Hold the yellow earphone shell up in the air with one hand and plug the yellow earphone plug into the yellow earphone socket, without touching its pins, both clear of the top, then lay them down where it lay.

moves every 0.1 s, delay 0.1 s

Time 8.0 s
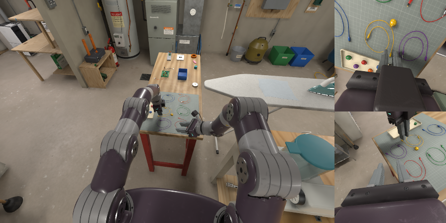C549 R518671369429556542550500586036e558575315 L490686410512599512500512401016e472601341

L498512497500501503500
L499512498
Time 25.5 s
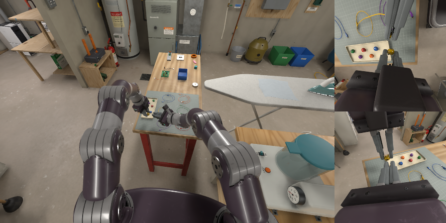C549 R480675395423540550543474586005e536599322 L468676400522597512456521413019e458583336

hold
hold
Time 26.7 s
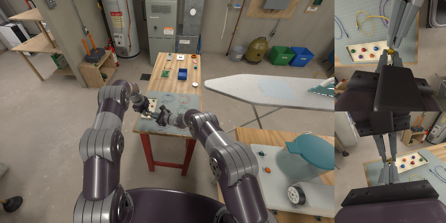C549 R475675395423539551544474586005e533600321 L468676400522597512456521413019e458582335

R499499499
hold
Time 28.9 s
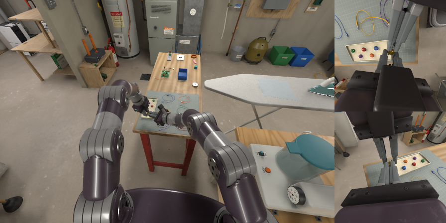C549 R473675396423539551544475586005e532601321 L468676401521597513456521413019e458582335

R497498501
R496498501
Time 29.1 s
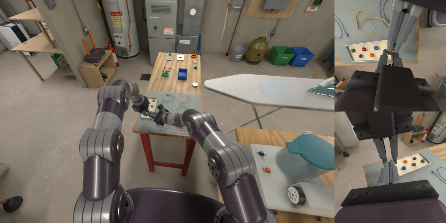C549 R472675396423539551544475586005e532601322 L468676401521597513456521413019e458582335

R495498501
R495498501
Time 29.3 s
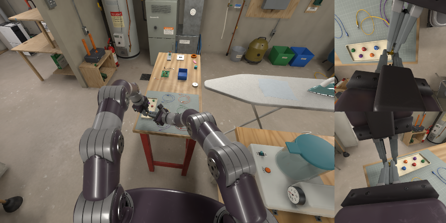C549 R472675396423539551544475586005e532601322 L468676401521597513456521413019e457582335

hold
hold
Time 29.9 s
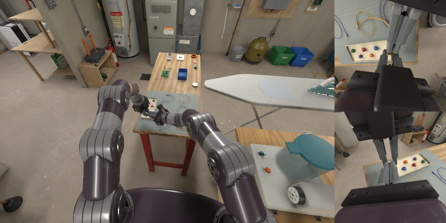C549 R472675396423539551544475586005e532601322 L468676400521597513456521413019e458582335

hold
hold
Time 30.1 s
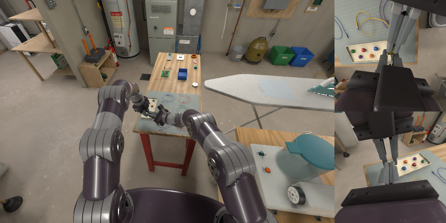C549 R472675396423539551544475586005e532602322 L469676400522597512456521413019e458582335

hold
R500499499
R500499499500500500519
hold
R500498499
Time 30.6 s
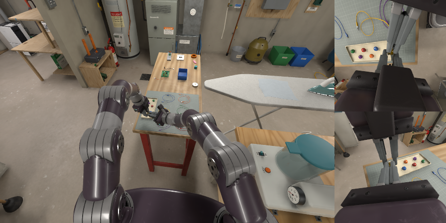C549 R472675396423539551544475586013e532602322 L468677400522597512456521413019e458582335

hold
hold
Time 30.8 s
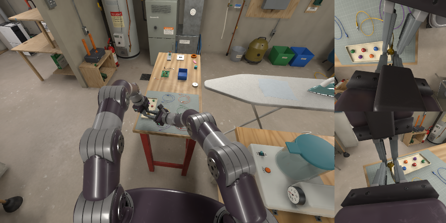C549 R472675396423539551544475586024e532602322 L469677400522597512456521413019e458582335

R501499499
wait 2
R510494492499500499500
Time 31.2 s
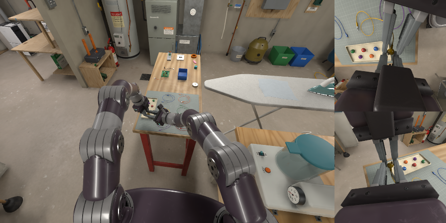C549 R472675396423539551544475586024e532602322 L469677400522597512456521413019e458582335

R520490485498500497500
R530486479497500495500
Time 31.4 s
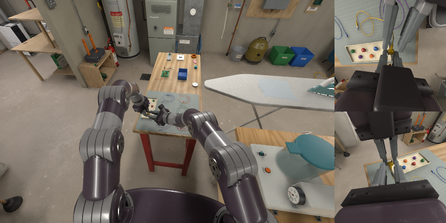C549 R475674394423540550544476586024e533600321 L469677400522597512456521413019e458582335

R537486474496500494500 L502498499500499500500
R541486472495499493500 L506497500499493501500
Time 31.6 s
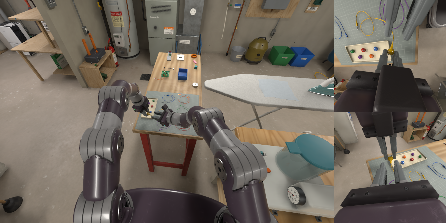C549 R482671390425544550543476587024e536593319 L469677400522597512456521413019e458582335

R542487472494499492500 L512496501498486501500
R542488472494500492500 L519496502497479501500
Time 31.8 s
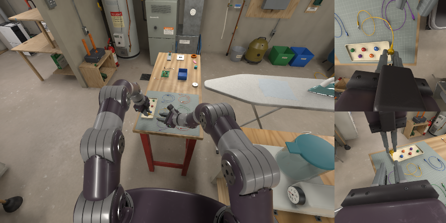C549 R491668384428550548542477588024e540584317 L470676401520597513463520409019e458582336

R541489472494500492500 L524498503496473500500
R535491476495499493500 L527500504495469499500
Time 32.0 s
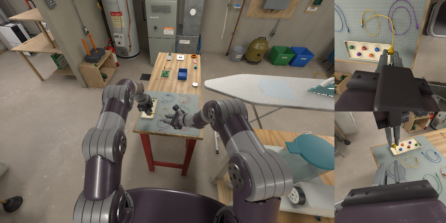C549 R500665378431556546541478588024e545577314 L475675402518598513479517404019e461582336

R525493482496499494500 L529501504495467499500
R513496489 L531503505496466498500
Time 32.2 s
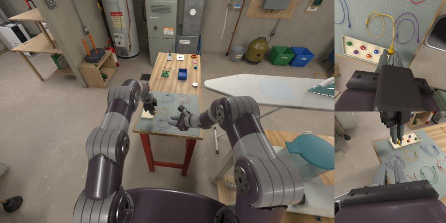C549 R507664374434561544540478589024e548571311 L480676403515598513503513401019e465583336

L532504506496466497500
L534507506496466496500
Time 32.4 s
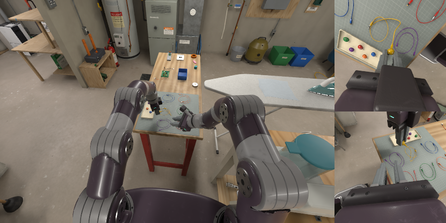C549 R509663372435562543539479590024e550569309 L487677404513598514529510405019e470585337

L536509507497467496500
R501499499 L537514507499471496500
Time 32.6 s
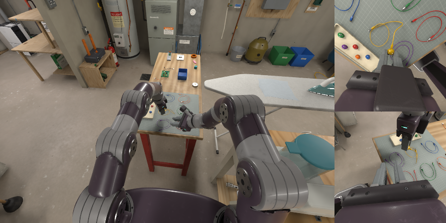C549 R509663372435562543539479590024e550569309 L495679406512598514552505415019e474589337

L536519507499477496500
L526521506500486497500
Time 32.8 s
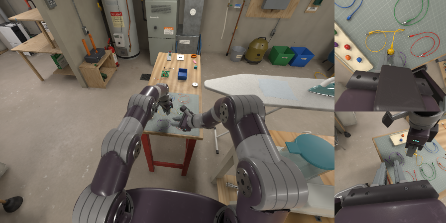C549 R509663372435562543539479590024e550568309 L503682408512598515569503427019e479595338

L514520503
L504512501
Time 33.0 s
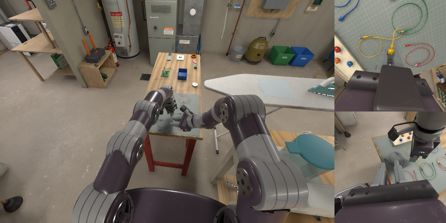C549 R509663372435562543539479590024e550568309 L508687409512598516575502433019e482603339

L500504499
hold
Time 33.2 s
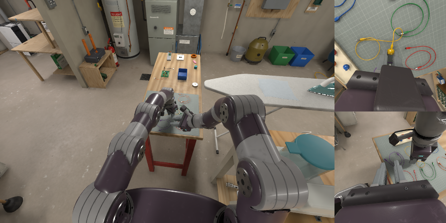C549 R509663372435563543539479590024e550568309 L509689410512598516575502433019e483607339

hold
hold
hold
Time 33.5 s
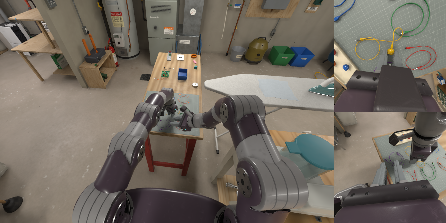C549 R509663372435562543539479590024e550568309 L509689410513598516574502433019e483607339

hold
R499499499 L499498499
R498499500
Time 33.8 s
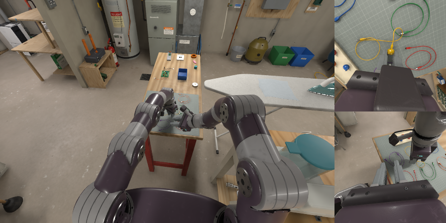C549 R509663372435562543539479590024e550568309 L509689410513598516574502433019e483607339

L499499499
hold
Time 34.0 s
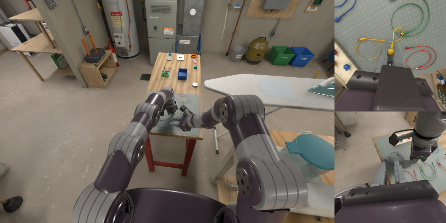C549 R509663372435563543539479590024e550569309 L508689410513598516574502433019e483607339

hold
hold
L499502498
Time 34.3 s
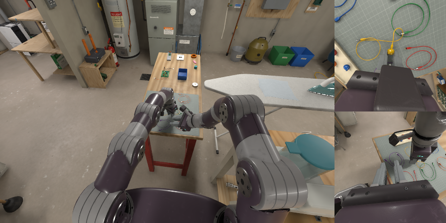C549 R509663372435563543539479590024e550569309 L508689410513598516574502433019e482607339

L499506498
L500507498
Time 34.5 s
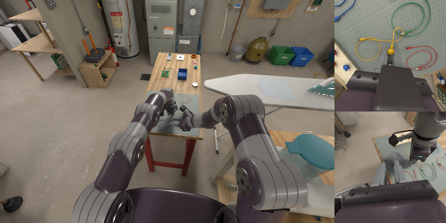C549 R509663372435562543539479590024e550569309 L508690410512598516574502433019e482607339

L500506499
L500504499
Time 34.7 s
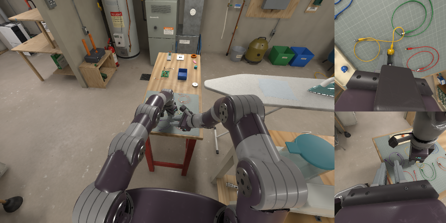C549 R509663372435563543539479590024e550569309 L508692410513598516574502433019e483609339

L500502498
hold
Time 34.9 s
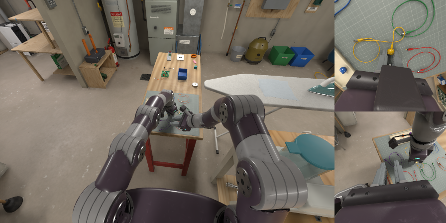C549 R509663372435563543539479590024e550569309 L508693410512598516574502433019e482610339

hold
L499499499
hold
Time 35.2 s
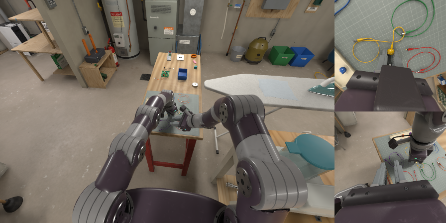C549 R509663372435562543539479590024e550569309 L508693410513598516574502433019e483610339

hold
hold
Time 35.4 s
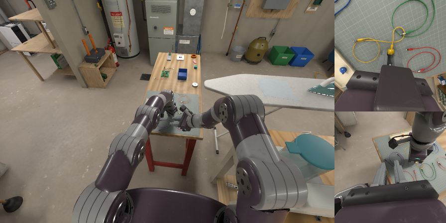C549 R509663372435562543539479590024e550569309 L508693410513598516574502433019e482610339

L500499498500500500510
L500499498500500500506
hold
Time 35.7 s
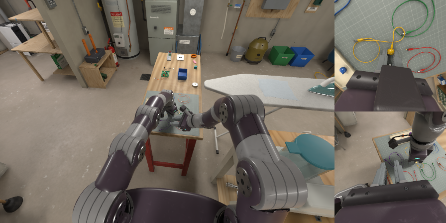C549 R509663372435562543539479590024e550569309 L508693410513598516574502433024e482610339

hold
L499493498
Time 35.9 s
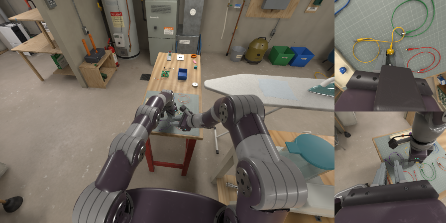C549 R509663372435562543539479590024e550569309 L508693410513598516574502433025e483610339

L498483498
L495472495
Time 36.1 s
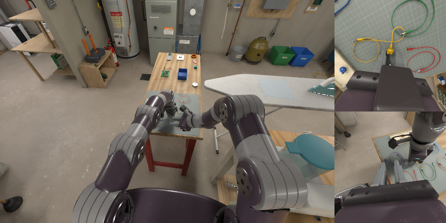C549 R509663372435563543539479590024e550569309 L508692410513598516574502433025e482609339

L490465490
L484464485
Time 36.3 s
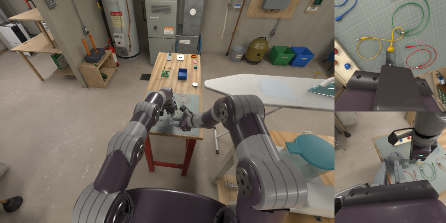C549 R509663372435562543539479590024e550569309 L507687409513598517574502433025e482602338

L479467481
L478474480
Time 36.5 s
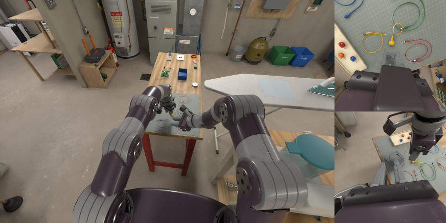C549 R509663372435562543539479590024e549569309 L504679406513598517574502433025e480592337

L479482481
L485489486
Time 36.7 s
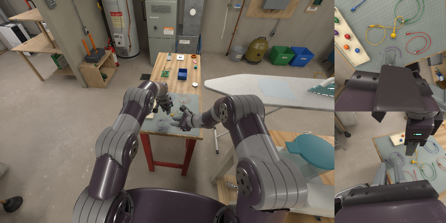C549 R509663372435562543539479590024e550569309 L500673402513598517574502433025e477582334

L493495493
hold
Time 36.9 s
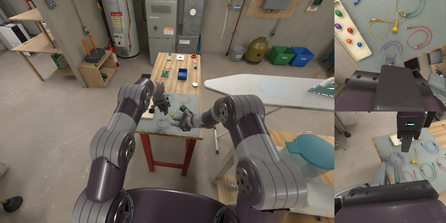C549 R509663372435562543539479590024e550569310 L496671399513598517574502433025e476578332

hold
hold
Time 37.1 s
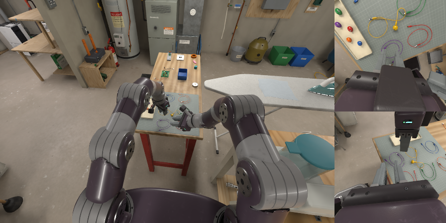C549 R509663372435563543539479590024e550569309 L496671399513598517574502433025e475577332

hold
hold
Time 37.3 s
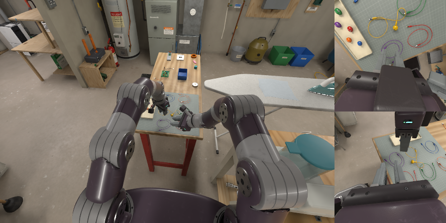C549 R509663372435563543539479590024e550569309 L496671399513598516574502433025e475578332

hold
hold
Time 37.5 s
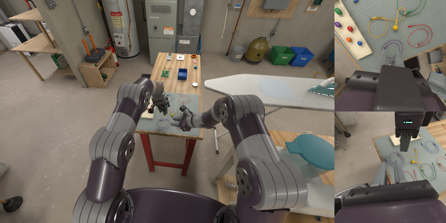C549 R509663372435563543539479590024e550569309 L496671399513598516574502433025e475578332

hold
hold
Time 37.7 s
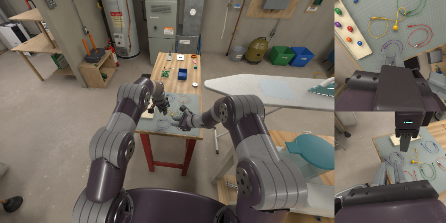C549 R509663372435563543539479590024e550569309 L496671399513598516574502433025e475578332

hold
hold
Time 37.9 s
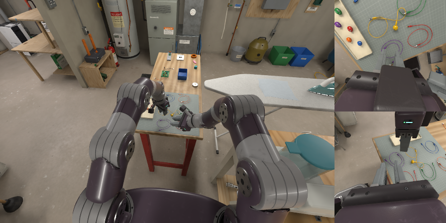C549 R509663372435563543539479590024e550569309 L496671399513598516574502433025e475578332

done
